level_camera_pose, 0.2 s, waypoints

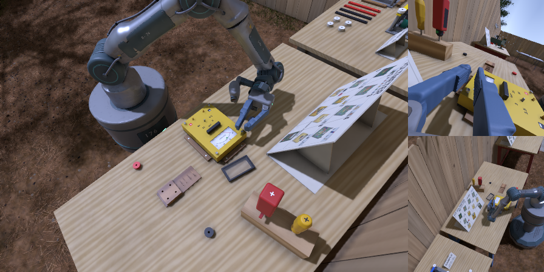R 45 610 424, -52 12 -85, -85 -3 52, 13. Base. Camera 697, -11 84 54, 99 13 0
R511653356448512415415497552013 B500500500

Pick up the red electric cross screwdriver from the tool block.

R511627355448512415414497552013 B500501500
